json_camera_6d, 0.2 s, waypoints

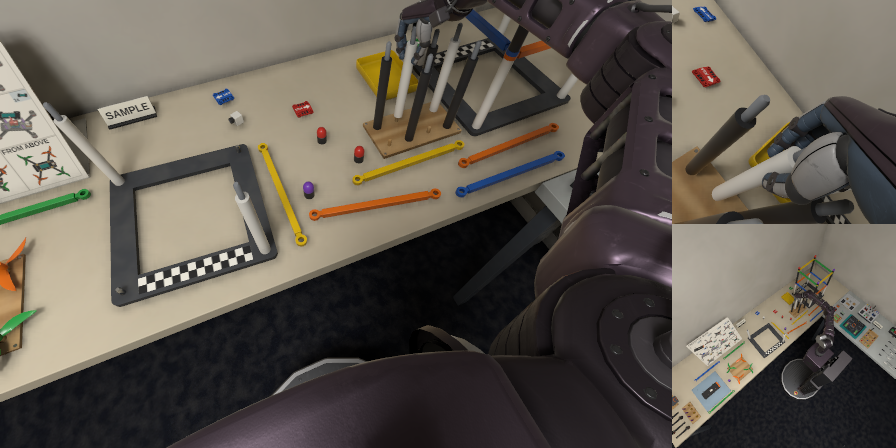R 141 -322 632, 0 49 87, -61 -69 39, 13, tips 12 26 105, 20 51 106, 5 53 105, -8 33 51, -17 33 46. Base. Head -23 60. Camera 1328, 0 -49 -87
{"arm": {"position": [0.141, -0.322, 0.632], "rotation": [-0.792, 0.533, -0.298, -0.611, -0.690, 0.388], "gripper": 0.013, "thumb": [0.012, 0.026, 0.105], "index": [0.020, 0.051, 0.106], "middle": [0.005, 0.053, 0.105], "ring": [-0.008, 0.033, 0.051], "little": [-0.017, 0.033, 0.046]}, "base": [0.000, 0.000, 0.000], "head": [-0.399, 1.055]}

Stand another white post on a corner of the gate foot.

{"arm": {"position": [0.140, -0.341, 0.597], "rotation": [-0.790, 0.535, -0.299, -0.613, -0.689, 0.387], "gripper": 0.000, "thumb": [0.014, 0.039, 0.101], "index": [0.019, 0.044, 0.104], "middle": [0.005, 0.048, 0.103], "ring": [-0.008, 0.034, 0.050], "little": [-0.017, 0.033, 0.045]}, "base": [0.000, 0.000, 0.000], "head": [-0.399, 1.055]}
